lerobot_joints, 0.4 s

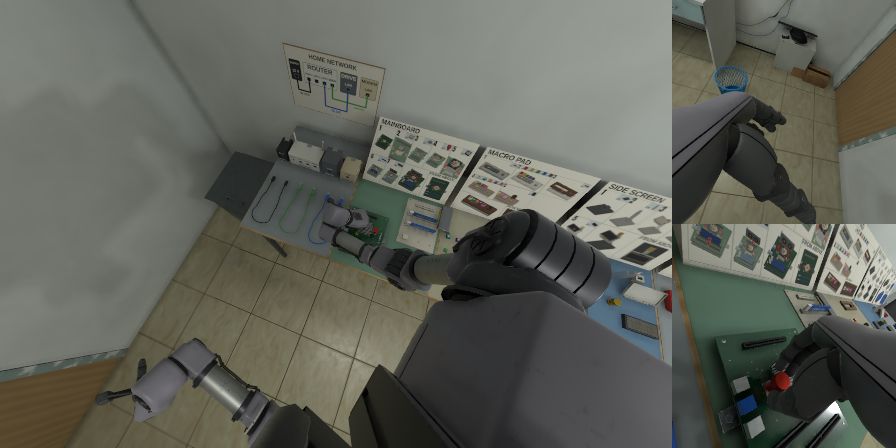R joints 5 2 61 -27 -90 131, 335 -392 69, -1 1 -100, -58 -81 0, 27, tips 15 26 124, 22 67 125, 5 68 125, -12 42 61, -27 38 56. L joints 5 2 94 -35 -81 149, 501 404 282, 75 17 -65, 52 -75 41, 96, tips 15 12 123, 26 -105 124, 5 -106 125, -16 -106 122, -40 -102 103. Torso joints 704. Base. Camera 193 -45 991, 21 -29 -93, -81 -59 0
{"right_j1.pos": 5.5, "right_j2.pos": 2.5, "right_j3.pos": 60.9, "right_j4.pos": -26.8, "right_j5.pos": -89.9, "right_j6.pos": 130.5, "right_grip.pos": 28, "right_thumb_x.pos": 14.8, "right_thumb_y.pos": 25.6, "right_thumb_z.pos": 123.7, "right_index_x.pos": 22.2, "right_index_y.pos": 66.8, "right_index_z.pos": 125.1, "right_middle_x.pos": 5.0, "right_middle_y.pos": 68.1, "right_middle_z.pos": 124.8, "right_ring_x.pos": -11.6, "right_ring_y.pos": 41.8, "right_ring_z.pos": 61.2, "right_little_x.pos": -27.1, "right_little_y.pos": 37.8, "right_little_z.pos": 56.2, "left_j1.pos": 4.9, "left_j2.pos": 1.6, "left_j3.pos": 94.0, "left_j4.pos": -34.8, "left_j5.pos": -80.9, "left_j6.pos": 148.9, "left_grip.pos": 100, "left_thumb_x.pos": 15.0, "left_thumb_y.pos": 12.0, "left_thumb_z.pos": 123.1, "left_index_x.pos": 25.9, "left_index_y.pos": -105.4, "left_index_z.pos": 124.4, "left_middle_x.pos": 5.0, "left_middle_y.pos": -106.2, "left_middle_z.pos": 125.3, "left_ring_x.pos": -16.1, "left_ring_y.pos": -106.3, "left_ring_z.pos": 121.7, "left_little_x.pos": -39.7, "left_little_y.pos": -102.0, "left_little_z.pos": 103.2, "t1.pos": 704.0, "forward.pos": 0.0, "left.pos": 0.0, "turn_left.pos": 0.0}

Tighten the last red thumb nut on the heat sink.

{"right_j1.pos": -10.5, "right_j2.pos": 3.3, "right_j3.pos": 75.9, "right_j4.pos": -37.5, "right_j5.pos": -60.7, "right_j6.pos": 93.0, "right_grip.pos": 27, "right_thumb_x.pos": 14.8, "right_thumb_y.pos": 26.3, "right_thumb_z.pos": 124.8, "right_index_x.pos": 21.9, "right_index_y.pos": 67.0, "right_index_z.pos": 125.1, "right_middle_x.pos": 5.0, "right_middle_y.pos": 67.3, "right_middle_z.pos": 124.8, "right_ring_x.pos": -11.5, "right_ring_y.pos": 40.7, "right_ring_z.pos": 65.3, "right_little_x.pos": -27.3, "right_little_y.pos": 37.9, "right_little_z.pos": 58.9, "left_j1.pos": 4.9, "left_j2.pos": 1.6, "left_j3.pos": 94.1, "left_j4.pos": -34.8, "left_j5.pos": -80.9, "left_j6.pos": 148.9, "left_grip.pos": 100, "left_thumb_x.pos": 15.0, "left_thumb_y.pos": 11.9, "left_thumb_z.pos": 123.1, "left_index_x.pos": 25.9, "left_index_y.pos": -105.4, "left_index_z.pos": 124.4, "left_middle_x.pos": 5.0, "left_middle_y.pos": -106.2, "left_middle_z.pos": 125.3, "left_ring_x.pos": -16.1, "left_ring_y.pos": -106.3, "left_ring_z.pos": 121.7, "left_little_x.pos": -39.7, "left_little_y.pos": -102.0, "left_little_z.pos": 103.2, "t1.pos": 704.0, "forward.pos": 0.0, "left.pos": 0.0, "turn_left.pos": 0.0}
